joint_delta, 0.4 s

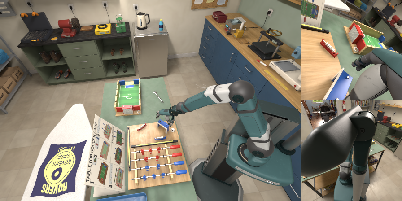R joints 99 28 115 0 8, -3 -551 117, 8 -2 -100, -25 -97 0, 96, tips 15 -12 123, 21 106 124, 4 106 125. Torso joints 680. Base. Camera 605 -318 1053, -60 -32 -74, -43 90 -4

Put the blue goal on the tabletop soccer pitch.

R500540499461500500t500500500i500501500 B500500500
